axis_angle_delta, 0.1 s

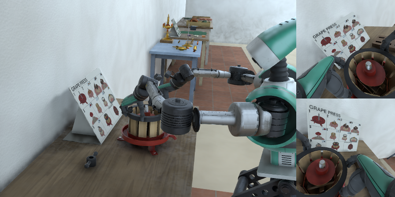R 581 -129 161, 11 26 -96, 93 -37 1, 72, tips 7 3 124, 20 94 125, 6 87 125, -10 42 57, -21 42 52. L 623 28 161, -3 -26 -96, -99 15 -1, 74, tips 7 -3 123, 20 -94 125, 6 -90 125, -10 -41 62, -22 -40 56. Base. Camera 16 1242 697, 39 -87 -32, -91 -42 4

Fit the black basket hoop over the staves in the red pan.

right position: -0.3 -0.3 0.2; rotation: 0.42 -0.47 0.77 0.9; gripper: 7.6; thumb: 0.9 -0.3 0.1; index: 0.3 -0.1 0.0; middle: 0.0 0.6 0.0; ring: 0.0 -0.2 0.5; little: 0.0 -0.2 0.5
left position: 0.0 0.2 0.2; rotation: -0.57 -0.05 -0.82 0.8; gripper: 7.9; thumb: 0.9 0.4 0.1; index: 0.3 0.0 0.1; middle: 0.0 -0.5 0.0; ring: 0.0 0.1 0.3; little: 0.1 0.0 0.2
base: 0.0 0.0 0.0
